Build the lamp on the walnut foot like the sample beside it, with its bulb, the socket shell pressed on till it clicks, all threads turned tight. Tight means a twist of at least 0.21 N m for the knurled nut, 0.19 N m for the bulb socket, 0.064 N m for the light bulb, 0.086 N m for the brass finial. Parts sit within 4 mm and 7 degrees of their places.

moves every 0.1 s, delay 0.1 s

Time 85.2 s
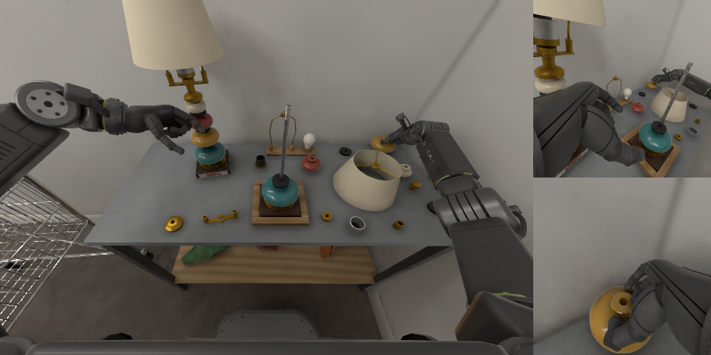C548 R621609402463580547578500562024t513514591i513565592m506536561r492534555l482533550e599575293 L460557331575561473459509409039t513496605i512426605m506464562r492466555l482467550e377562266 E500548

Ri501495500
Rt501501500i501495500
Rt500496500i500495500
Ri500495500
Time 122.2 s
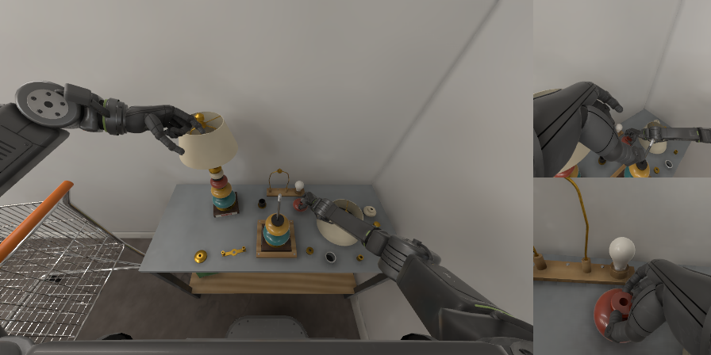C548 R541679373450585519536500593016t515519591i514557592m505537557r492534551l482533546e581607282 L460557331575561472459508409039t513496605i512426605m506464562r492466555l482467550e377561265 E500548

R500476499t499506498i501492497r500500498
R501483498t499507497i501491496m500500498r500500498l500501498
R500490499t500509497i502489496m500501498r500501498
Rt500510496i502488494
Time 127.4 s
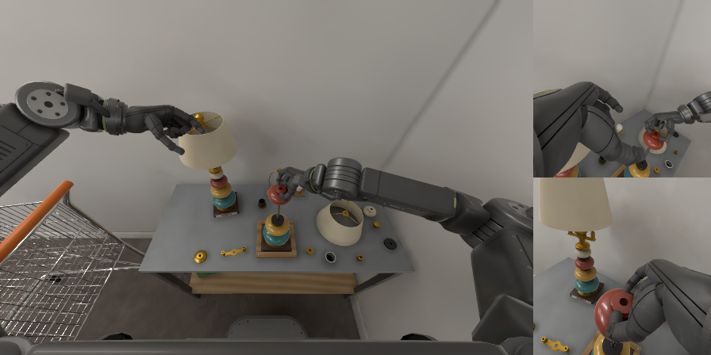C548 R509607332447584491484500599016t514519591i514558592m505538553r491536547l482535543e607577285 L460557331575561472459509409039t513496605i512426605m506464562r492466555l482467550e377562265 E500548

R501554498
R501556498
R501553499
R501550498
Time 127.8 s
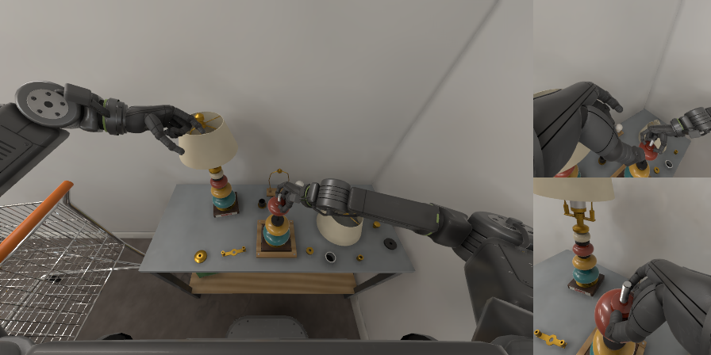C548 R509624332447584491483500599016t514519591i514558592m505538553r491536547l482535543e606585281 L460557331575561472459509409039t513496605i512426605m506464562r492466555l482467550e377562265 E500548

R501540499
R501530499
R501518499
Rt500511496i502487494
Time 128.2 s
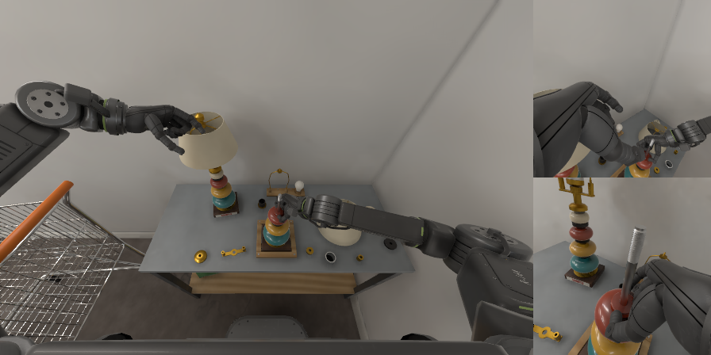C548 R510637332447584491483500599016t514519591i514558592m505538553r491536547l482535543e604590280 L460557331575561472459509409039t513496605i512426605m506464562r492466555l482467550e377561265 E500548

Rt500504499i501495498
Rt500499500i500501500
Rt500498500
Rt500498500i500502500
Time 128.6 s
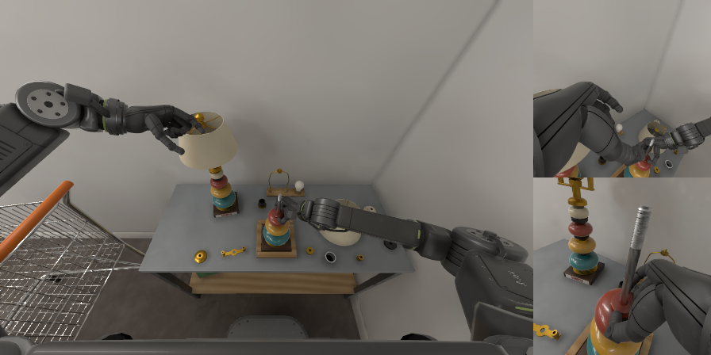C548 R510638332447584491484500599019t514517591i514559592m505538553r491536547l482535543e604590279 L460557331575561472459509409039t513496605i512426605m506464562r492466555l482467550e377562265 E500548

Rt500497500i500502500
Rt499495500i499507500m500500501r500499501l500500501
Rt498492500i499509499m500499505r500498503l500499503
Rt498496500m500500505r500499505
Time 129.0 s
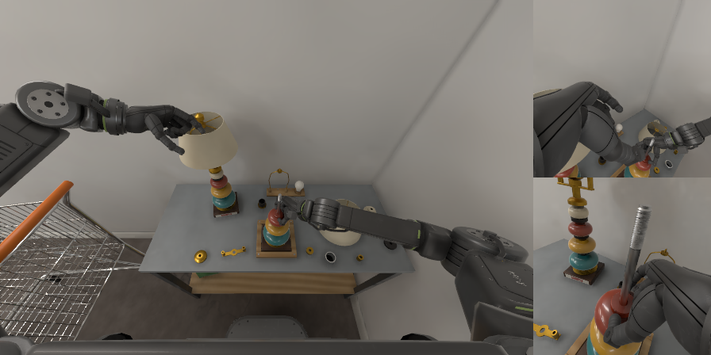C548 R510638332447584491484500599029t513510591i513567592m505537556r492534549l482534545e604590279 L460557331575561472459509409039t513496605i512426605m506464562r492466555l482467550e377562265 E500548

Rt500498499m500500505l501499504
Rm500500505r500500502l500500503
Rr500500502
Rl500500501
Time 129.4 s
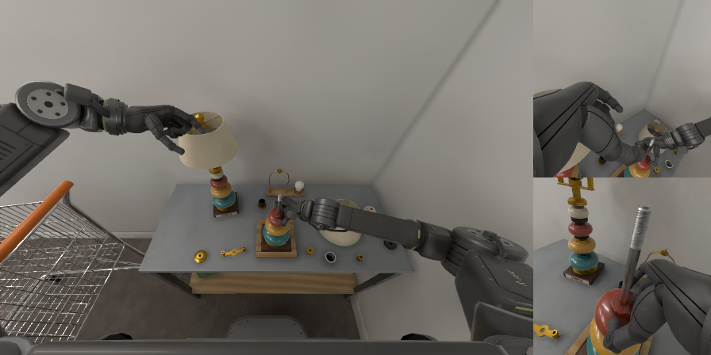C548 R510638332447584491484500599030t513510591i513569591m505537562r492534553l481534548e604590279 L460557331575561472459509409039t513496605i512426605m506464562r492466555l482467550e377562265 E500548

Rm500500501r500500502l500500501
hold
Rr500500502
hold
R502497499
R509485500l501499501
R517473502
R521466502
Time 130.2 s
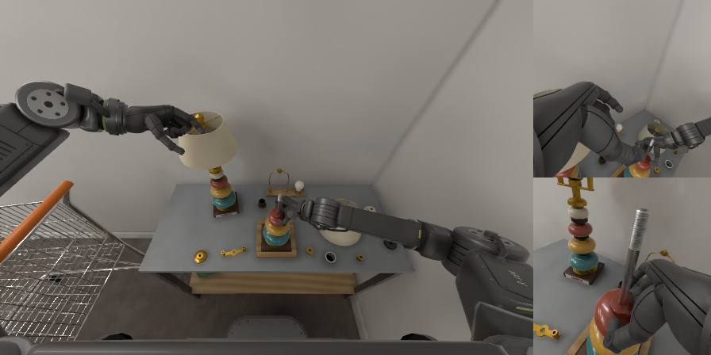C548 R511636332447584491484500599030t513510591i513569591m505537562r492534555l482533550e606588279 L460557331575561472459509409039t513496605i512426605m506464562r492466555l482467550e377562265 E500548

R520468502
R514477501
hold
hold
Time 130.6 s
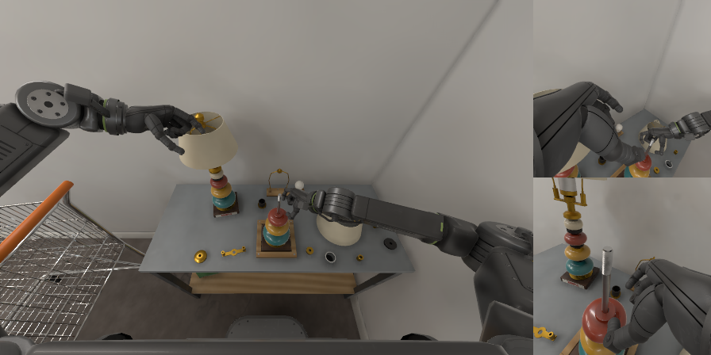C548 R516627333447584491484500599030t513510591i513569591m505537562r492534555l482533550e610582278 L460557331575561472459509409039t513496605i512426605m506464562r492466555l482467550e377562265 E500548

hold
R501499499
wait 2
Rt500499503i499502504
Rt503494510i499508511
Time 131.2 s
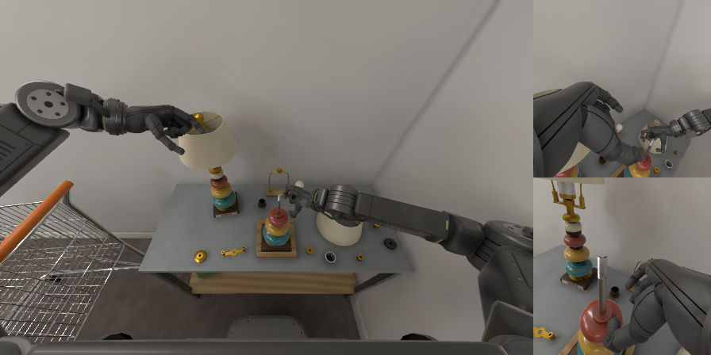C548 R517626333447584491484500599030t513510591i513569591m505537562r492534555l482533550e610581278 L460557331575561472459509409039t513496605i512426605m506464562r492466555l482467550e377562265 E500548

Rt501487512i500515512
Rt499483508i501513507
Rt499487503i501510501
Rt499493500
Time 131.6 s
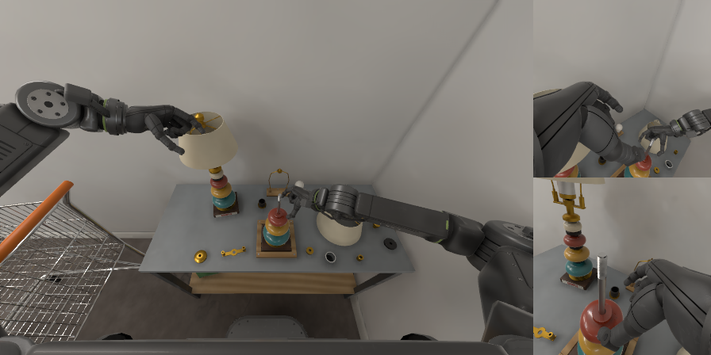C548 R517626333447584491484500599054t514494603i513586604m505537562r492534555l482533550e610581278 L460557331575561472459509409039t513496605i512426605m506464562r492466555l482467550e377562265 E500548

Rt499497500i500502500
hold
hold
R517507497501504500500t500507501i500497501
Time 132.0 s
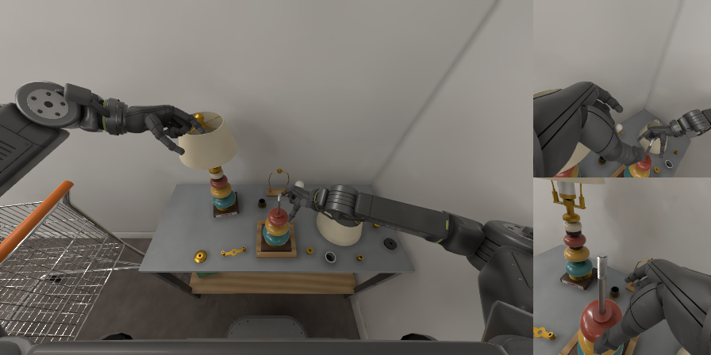C548 R517626333447584491484500599061t513489603i513589604m505537562r492534555l482533550e610581278 L460557331575561472459509409039t513496605i512426605m506464562r492466555l482467550e377562265 E500548

R534514494501508500500t500512501i500492501
R552522491502512501500t500511501i500489502
R563527489502514501500t500505500i500493500
R568530488503516501500t500504500i500495500
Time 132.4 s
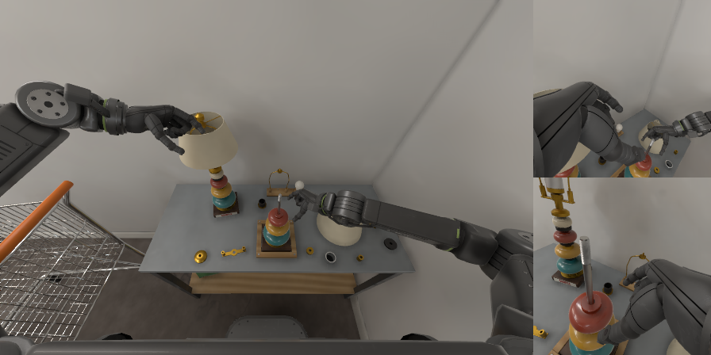C548 R527631332446584497492499600045t513501605i513580605m505537562r492534555l482533550e617581268 L460557331575561472459509409039t513496605i512426605m506464562r492466555l482467550e377561265 E500548

R570530488503517500500i500496500
R567528488502517500500t500508500i500493501e517500449
R563526489501517500500t500501500i500498500e510510446
R563525489501517499500t500507500i500493500m500500499r500500499l500500499e503520442
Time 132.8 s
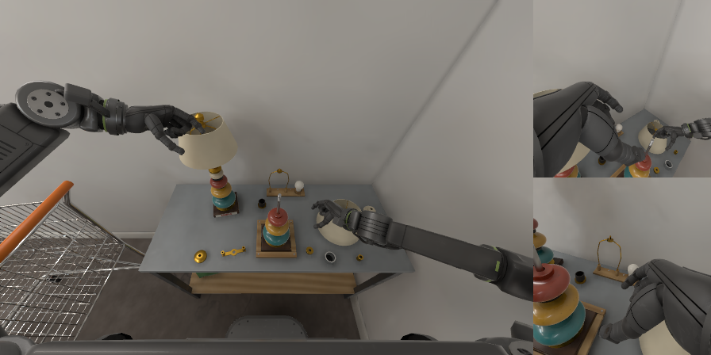C548 R548640329446584509510496599036t513507605i513573606m505537562r492534555l482533550e623580252 L460557331575561472459509409039t513496605i512426605m506464562r492466555l482467550e377562266 E500548

R566525489501518498500t500497500i500502500m500500501r500499500l501500500e498523440
R571526488501520498500i500503500m500500501l500500501e494522442
R574526488500522498500l500500501e491521446
R575527488500523498500e486522450
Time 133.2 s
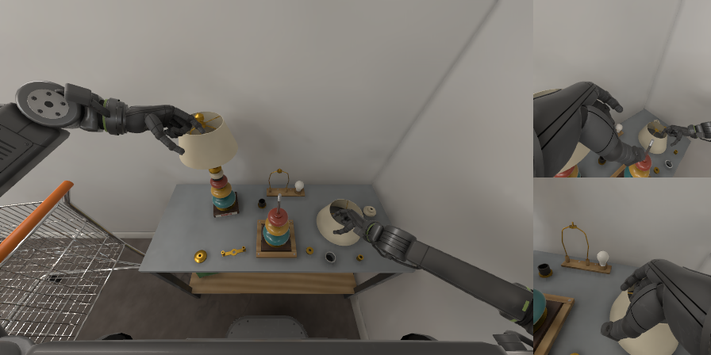C548 R571648326450584521531495595038t513505605i513574606m505537563r492533556l482533550e622586235 L460557331575561472459509409039t513496605i512426605m506464562r492466555l482467550e377562266 E500548

R574527488499523498500r500501500e481526454
R573528487499523499500e476529459
R572529487498523499500e473532464
R571530486498523500500e470534471
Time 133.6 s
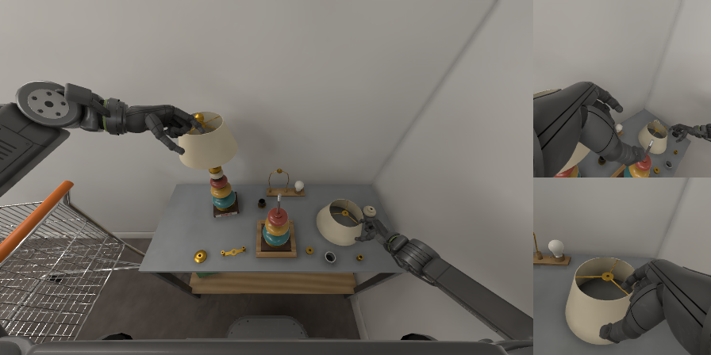C548 R591656324456585530550496586039t513504605i513575606m505537563r492534556l482533550e616593222 L460557331575561472459509409039t513496605i512426605m506464562r492466555l482467550e377562266 E500548

R570531486499523500500e468535479
R568532485499523501500e471531487
R566533485499522501500e478524496
R557530487499520502500e485518503
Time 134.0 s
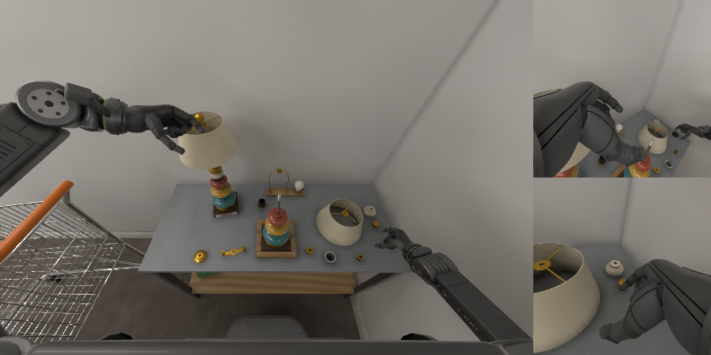C548 R617666319465585539571497570039t513504605i513575606m505537563r492534556l482533550e609602216 L460557331575561472459509409039t513496605i512426605m506464562r492466555l482467550e377562266 E500548

R546524490499516502500e490513506
R530517493499511501500e493509506
Re495506504
hold
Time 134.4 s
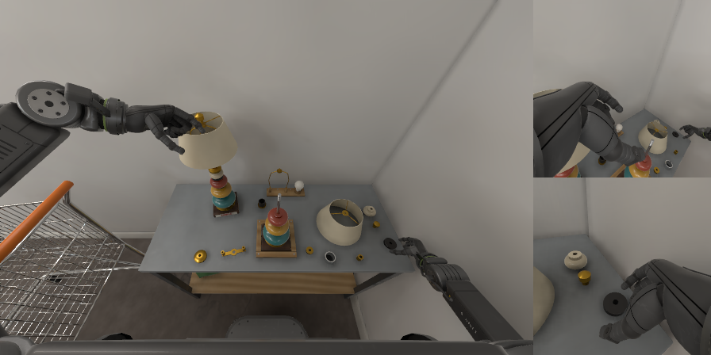C548 R628673317469585543580499560039t513504605i513575606m505537563r492534556l482533550e606604218 L460557331574561472459508409039t513496605i512426605m506464562r492466555l482467550e377562266 E500548

hold
R500499500
hold
hold
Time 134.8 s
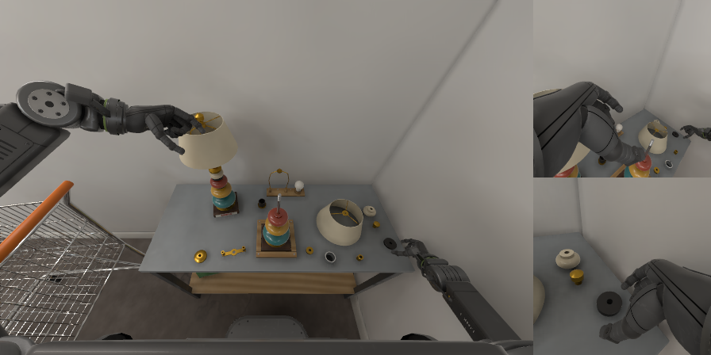C548 R630673317470585543581499558039t513504605i513575606m505537563r492534556l482533550e606605218 L460557331574561472459509409039t513496605i512426605m506464562r492466555l482467550e377562266 E500548

R502505506
R506513517501500501500
R508521524
R508526524
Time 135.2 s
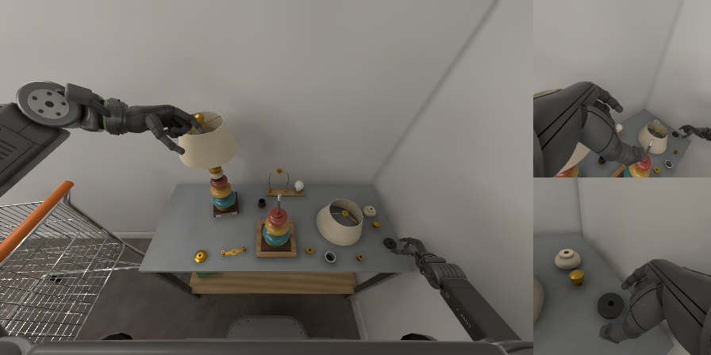C548 R631676321469585544581499559039t513504605i513575606m505537563r492534556l482533550e607606224 L460557331574561473459509409039t513496605i512426605m506464562r492466555l482467550e377562266 E500548

R506527517
R504526509
R502519503
R501512500
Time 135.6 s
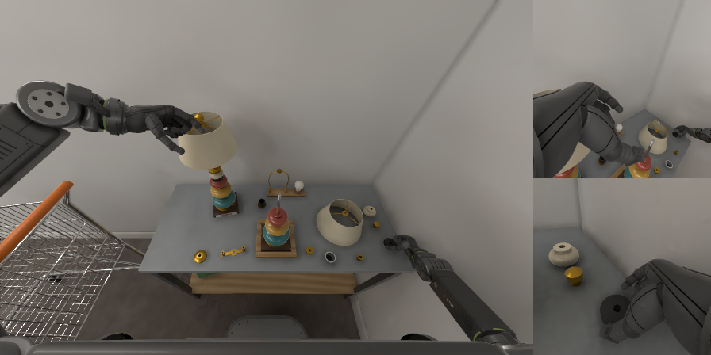C548 R632685325469584544581499559039t513504605i513575606m505537563r492534556l482533550e606607233 L460557331574561472459508409039t513496605i512426605m506464562r492466555l482467550e377562266 E500548

hold
Ri500501500
Rt500504500i500497500
hold
Rt499504500i500497500
Rt499504500i500496500
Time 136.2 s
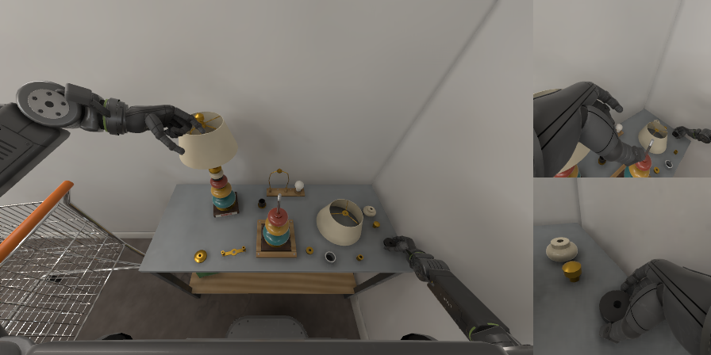C548 R633686325469585544581500558036t514506605i513571606m505537563r492534556l482533550e606608234 L460557331575561472459509409039t513496605i512426605m506464562r492466555l482467550e377562266 E500548

Rt499504500
Rt499504500i500496500
Rt499504500i500496500
Rt499504500i500496500
Rt499505500i500495500
Ri500495500
Rt499502500i500498500m500500499
Rt499509499i500492498m500500498r500500499l500500499
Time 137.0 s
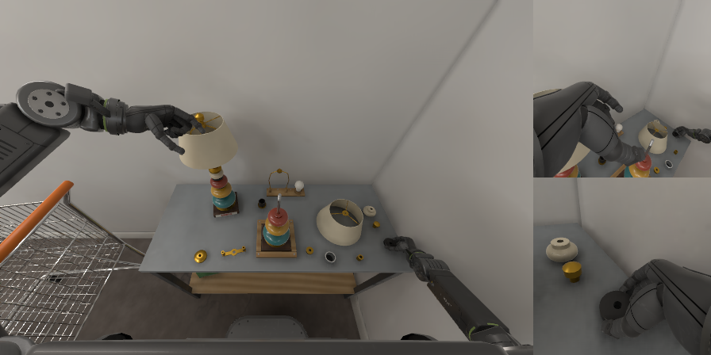C548 R633686325469585544581499558029t514509605i513566606m505537563r492534556l482533550e606608234 L460557331575561472459509409039t513496605i512426605m506464562r492466555l482467550e377562266 E500548

Rt500516498i501485497m500500497r500500497l500500498
Rt500519497i502482496m500500497l501500498
R500494500t500519497i502484497m500500497r500500498l501500498
R500485500t500521496i502482496m500500497r500500498l501500498
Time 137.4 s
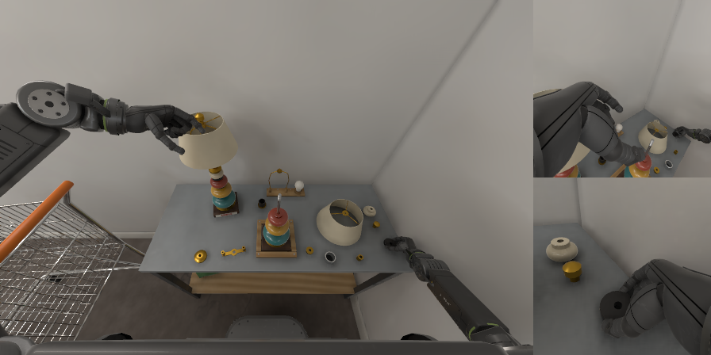C548 R632685325469585544581500558027t513511604i513564605m505537559r492534553l483533548e606608234 L460557331574561472459508409039t513496605i512426605m506464562r492466555l482467550e377562266 E500548

R500478500r500500498
R500476499t501520497m500500497r500500498l500500498
R500480498
Rt501514498i501487498m500500498r500500498l500500498
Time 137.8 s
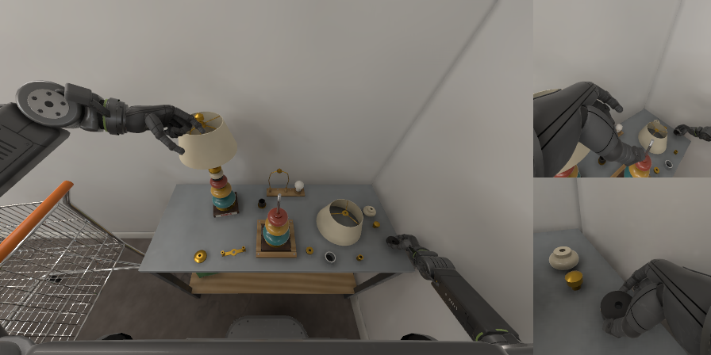C548 R632680325469585544581499558027t513511604i513564605m505537556r492534551l482533546e607606230 L460557331574561472459509409039t513496605i512426605m506464562r492466555l482467550e377562266 E500548

Rt501509499i501492499m500500498r500500498
Rl500501498
Ri501491499m500501499r500501499
Rt501510499i501490498
Rt501512499i501488498r500501499l500501499
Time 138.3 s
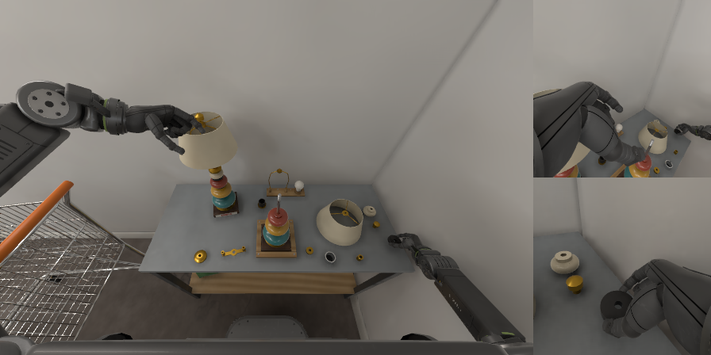C548 R633678325469585544581499558028t513511604i513565605m505538553r492534548l482534544e608606229 L460557331574561472459508409039t513496605i512426605m506464562r492466555l482467550e377562266 E500548

Rt501514499i501486498m500500499
Rt501516498i501484497r499501499
R499499500t501518497i501483496
Rt501516497i501485497
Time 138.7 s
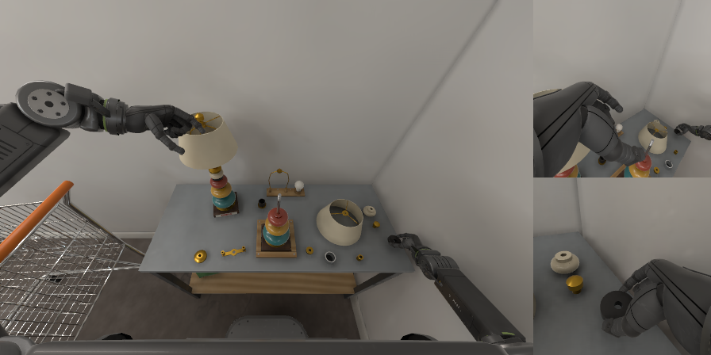C548 R633678325469585544581499558027t513511605i512564605m505538553r492535547l482535543e608606229 L460557331574561472459508409039t513496605i512426605m506464562r492466555l482467550e377562266 E500548

Rt500510499i501490499r500501499
R499500499t500509499i501491499
hold
Rm500500501
Rr500500501
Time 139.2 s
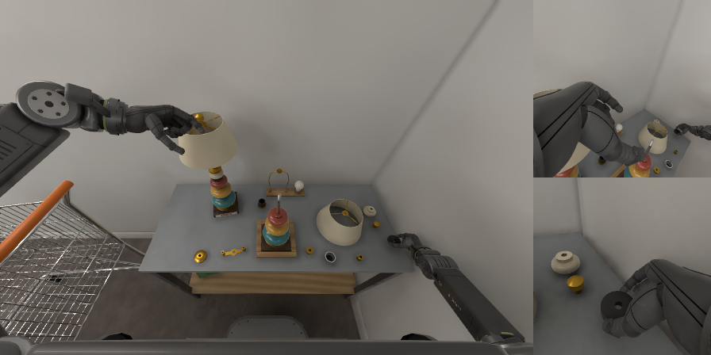C548 R632678325469585544581499558028t513511605i512565605m505538553r491536547l482535543e607606229 L460557331574561472459508409039t513496605i512426605m506464562r492466555l482467550e377562266 E500548

R497497500500499500500
R485487502500494500500
R471476504500489500500
R456465506500483500500
R446459507500479501500t500511499i502489499
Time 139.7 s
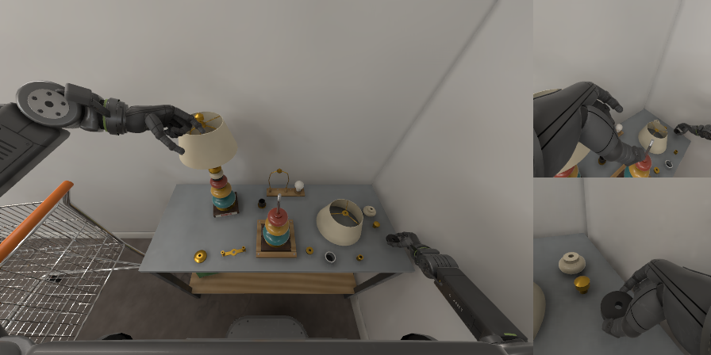C548 R627674326467585541577499564028t513511605i512565605m505538553r492536548l482535543e610603227 L460557331574561472459508409039t513496605i512426605m506464562r492466555l482467550e377562266 E500548

R440455508500476501500t500513498i502487498r500500499
R437455508500475501500t500515498i502485497m500500499
R436455508500475501500t501517498i502483497
R435456507500475501500t501518497i502482496e520470513
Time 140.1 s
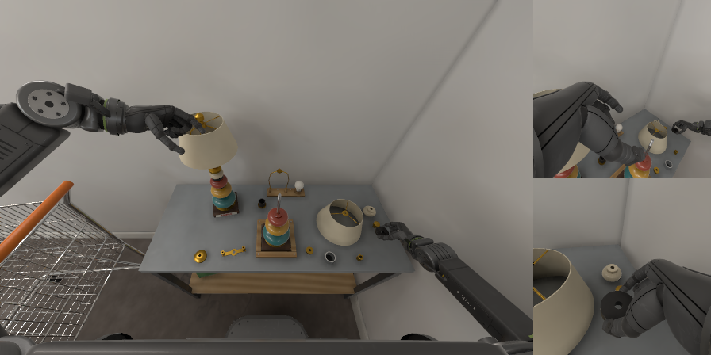C548 R609661329458585532560499580027t513511604i513564605m505538553r492536547l482535543e617594227 L460557331574561472459509409039t513496605i512426605m506464562r492466555l482467550e377562266 E500548

R435456506500475501500t501519497i502481496
R434457505500475501500
R433457505501475501500
R433458505501475501500
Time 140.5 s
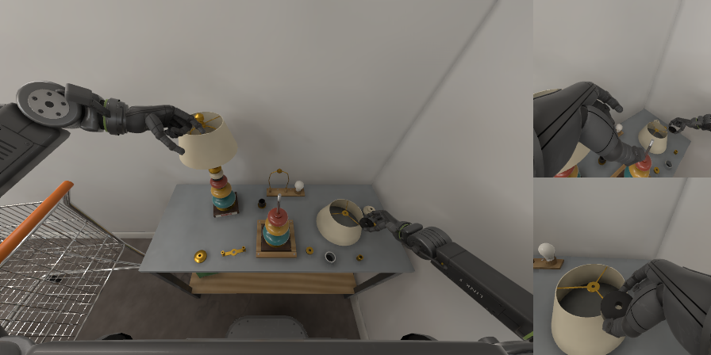C548 R586646331450585518534499594027t513511605i513564605m505538553r492536547l482535543e622587233 L460557331574561472459509409039t513496605i512426605m506464562r492466555l482467550e377562266 E500548

R432459504501475501500
R432460504501475501500
R432460504501475501500
R432460503501475501500
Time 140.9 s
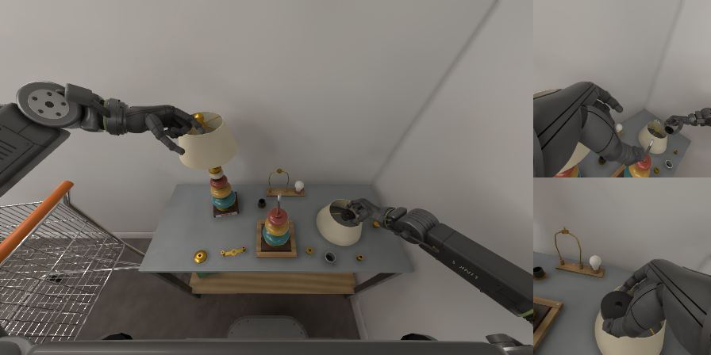C548 R568635332447584507512499599027t513511605i513564605m505538553r492536547l482535543e622585241 L460557331574561472459508409039t513496605i512426605m506464562r492466555l482467550e377562266 E500548

R432459503501476500500
R432458502501477500500
R432457501501480500500
R433456500500482500500
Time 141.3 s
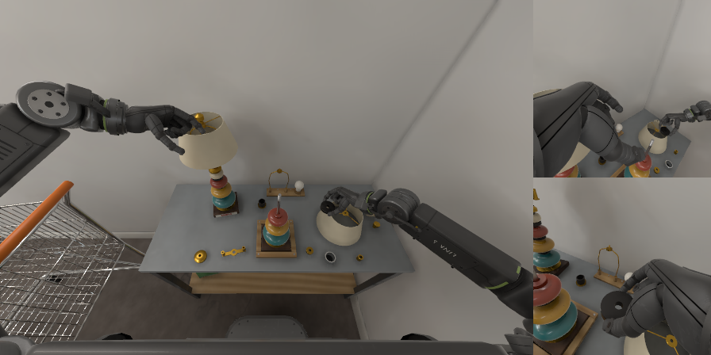C548 R547623333447584494486498599027t513511605i513564605m505538553r492536547l482535543e617591253 L460557331574561472459508409039t513496605i512426605m506464562r492466555l482467550e377562266 E500548

R434454499500484500500e466520551
R436454498500486499500
R437454497500488499500t502519497
R442459496500490499500e467495553
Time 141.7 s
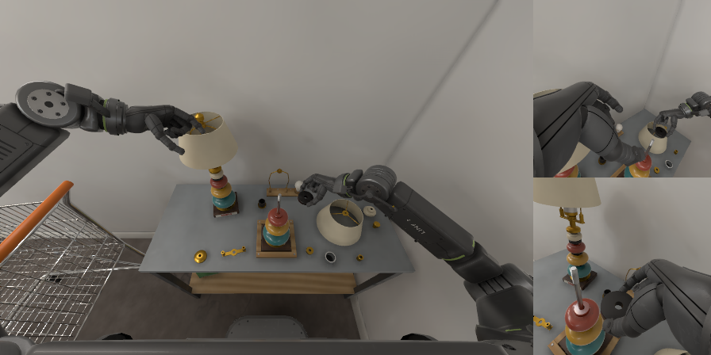C548 R526609333449585485470499595027t513511605i513564605m505538553r492536547l482535543e606596270 L460557331574561472459508409039t513496605i512426605m506464562r492466555l482467550e377562265 E500548

R454475497499492499500e475493541
R468491497e483495526
R483501498
R492502498500499501500t501514498i501487498
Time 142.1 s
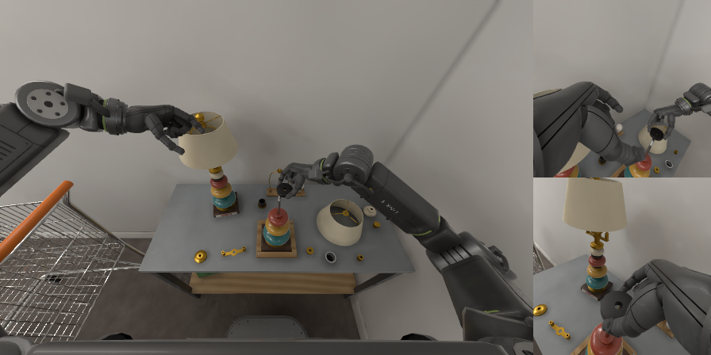C548 R512602332452585480462500592027t513511605i513564605m505538553r492536547l482535543e600595280 L460557331575561472459508409039t513496605i512426605m506464562r492466555l482467550e377561265 E500548

Rt501509499i501492499
hold
Rm500500501
R501500499
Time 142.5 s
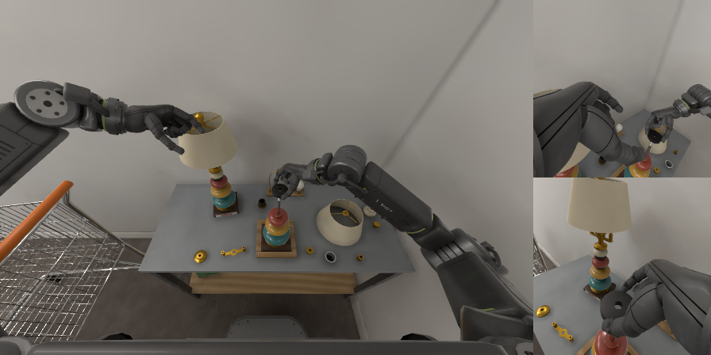C548 R510602332451585480461500592028t514511605i513565606m505538553r492536547l482535543e599595280 L460557331575561472459509409039t513496605i512426605m506464562r492466555l482467550e377561265 E500548

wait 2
R502500499t500510499i500490498
Rt501512499i501488498
R502500499t500514498i501486497m500500499
Rt501516497i502485497
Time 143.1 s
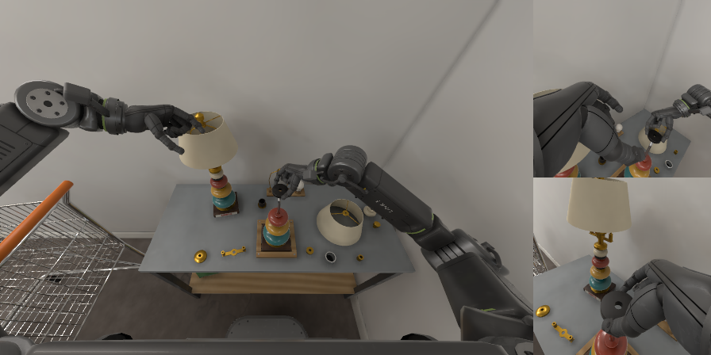C548 R511602332451585480461500592028t514511605i512565605m505538553r492536547l482535543e599595280 L460557331575561472459509409039t513496605i512426605m506464562r492466555l482467550e377561265 E500548

Rt501518497i502483497
Rt501516498i502485498
Rt500510499i501490499
Rt500508499i500491499
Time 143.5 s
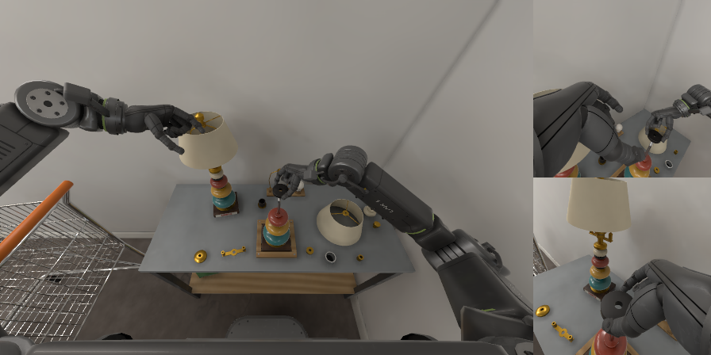C548 R511602332451585480461500592027t514511604i513565606m505538553r492536547l482535543e599595280 L460557331575561472459509409039t513496605i512426605m506464562r492466555l482467550e377561265 E500548

R501500498
R500502498m500500501
R500505498t500509499
R500508498
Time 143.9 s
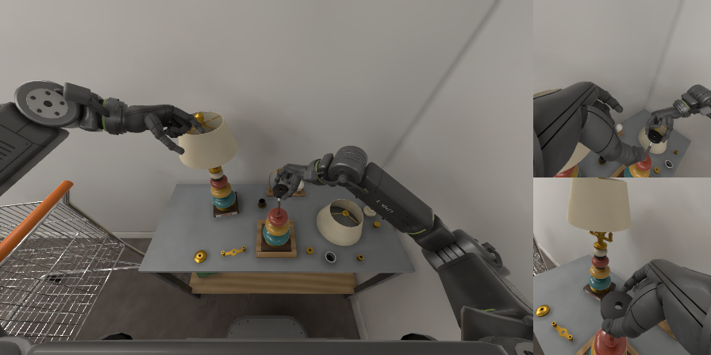C548 R511603332451585480461500592028t514511604i512565605m505538553r492536547l482535543e599595280 L460557331575561472459509409039t513496605i512426605m506464562r492466555l482467550e377561265 E500548

R501510499
R501511499
R501509499
hold
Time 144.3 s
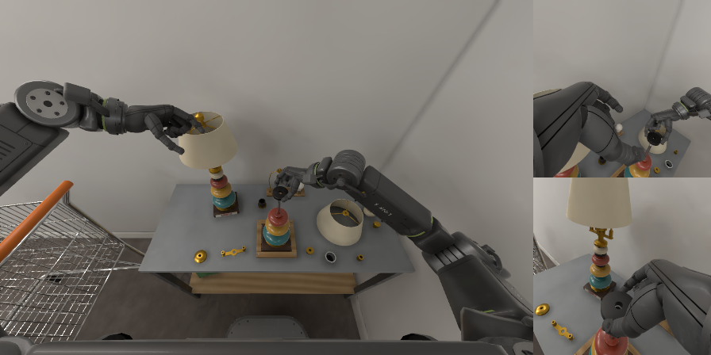C548 R511606332451585480461500592028t513511604i512565605m505538553r492536547l482535543e600596278 L460557331575561472459509409039t513496605i512426605m506464562r492466555l482467550e377561265 E500548

hold
R500501499
hold
hold
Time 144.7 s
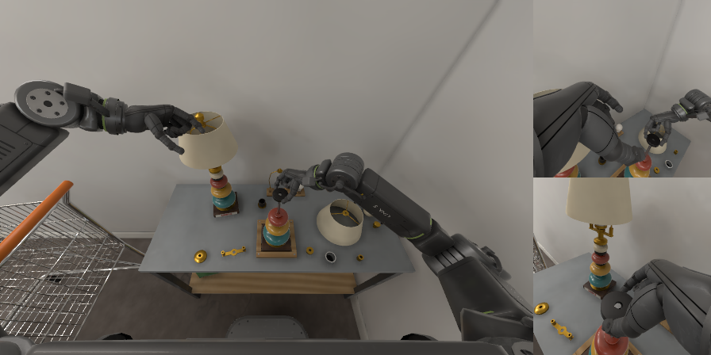C548 R511607332451585480461500592028t513511604i512565605m505538553r492536547l482535543e599597278 L460557331575561472459509409039t513496605i512426605m506464562r492466555l482467550e377561265 E500548

R501499499
hold
R501502499
R501514499
R501528499
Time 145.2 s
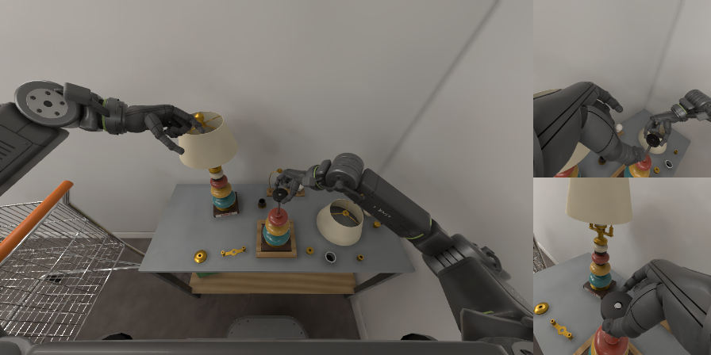C548 R511609332451585480461500592028t513511604i512565605m505538553r492536547l482535543e600597278 L460557331575561472459509409039t513496605i512426605m506464562r492466555l482467550e377561265 E500548

R501541499
R501548499t499509499i502491499
R501549498
R500544499t499511499i502489498
